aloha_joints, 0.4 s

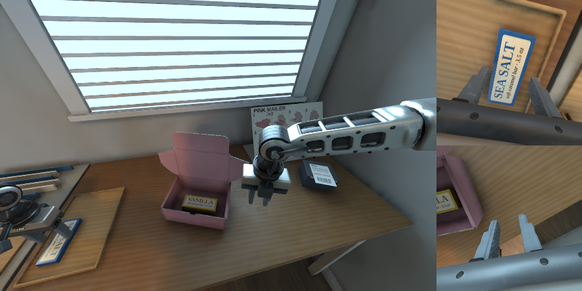R joints 104 31 -115 113 -86 70 -95, 385 -97 160, 1 0 -100, -10 -99 0, 30. L joints 92 94 -123 95 86 -59 -163, 293 531 44, 0 0 -100, -25 97 0, 62. Torso joints 439. Base. Camera 127 5 547, 80 5 -59, 6 -100 0
[1.598, 1.643, -2.141, 1.665, 1.507, -1.032, -2.845, 0.57, 1.813, 0.534, -2.000, 1.968, -1.503, 1.214, -1.657, 0.28, 0.439, 0.000, 0.000, 0.000]

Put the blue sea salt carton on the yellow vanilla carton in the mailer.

[1.547, 1.592, -2.184, 1.623, 1.528, -0.932, -2.841, 0.57, 1.813, 0.534, -2.000, 1.968, -1.503, 1.214, -1.657, 0.28, 0.439, 0.000, 0.000, 0.000]
